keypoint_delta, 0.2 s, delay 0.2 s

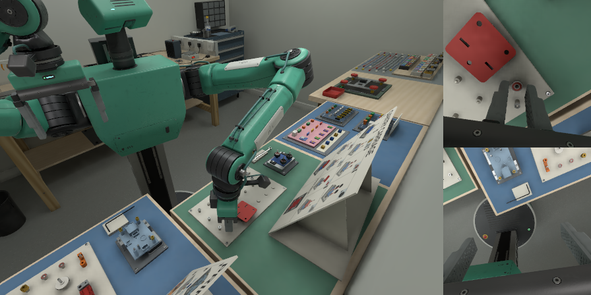R -330 215 418, 0 100 0, -85 0 -52, 110. L -6 525 381, 0 100 -1, -6 -1 -100, 22. Camera 556, -3 58 82, 100 5 0

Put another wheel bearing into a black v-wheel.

R500500500500500500500500500 L501511501499500499499500499
